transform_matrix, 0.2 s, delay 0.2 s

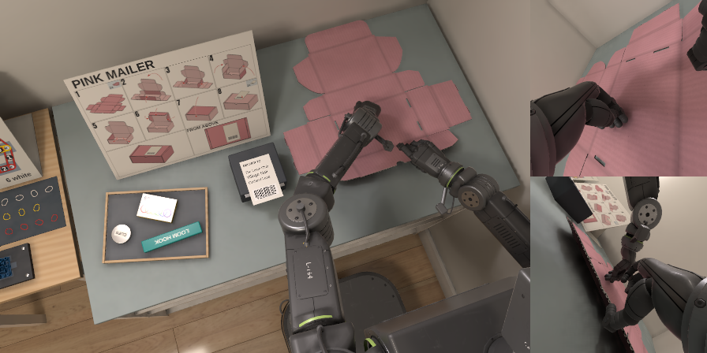R 454 -199 842, 59 8 -80, 65 54 53, 28, tips 15 11 91, 13 67 92, 5 36 62, -8 33 55, -18 32 50. L 572 -145 811, 2 0 -100, -71 71 -2, 0, tips 11 -56 95, 17 -33 101, 4 -33 100, -10 -41 102, -23 -44 92. Base. Camera 202 270 1888, 28 -10 -95, -32 -95 0
right matrix: -0.481 0.647 0.592 0.454 0.834 0.545 0.082 -0.199 -0.269 0.533 -0.802 0.842; gripper: 0.028; thumb: 0.015 0.011 0.091; index: 0.013 0.067 0.092; middle: 0.005 0.036 0.062; ring: -0.008 0.033 0.055; little: -0.018 0.032 0.050
left matrix: -0.707 -0.707 0.019 0.572 -0.707 0.708 -0.003 -0.145 -0.011 -0.015 -1.000 0.811; gripper: 0.000; thumb: 0.011 -0.056 0.095; index: 0.017 -0.033 0.101; middle: 0.004 -0.033 0.100; ring: -0.010 -0.041 0.102; little: -0.023 -0.044 0.092
base: 0.000 0.000 0.000

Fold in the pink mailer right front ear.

right matrix: -0.403 0.690 0.601 0.455 0.873 0.487 0.027 -0.182 -0.274 0.536 -0.799 0.845; gripper: 0.025; thumb: 0.013 0.014 0.089; middle: 0.005 0.037 0.063; ring: -0.008 0.034 0.056
left matrix: -0.766 -0.643 0.015 0.569 -0.643 0.766 -0.001 -0.138 -0.011 -0.010 -1.000 0.802; thumb: 0.011 -0.038 0.104; index: 0.020 -0.041 0.103; middle: 0.002 -0.042 0.104; ring: -0.010 -0.042 0.102
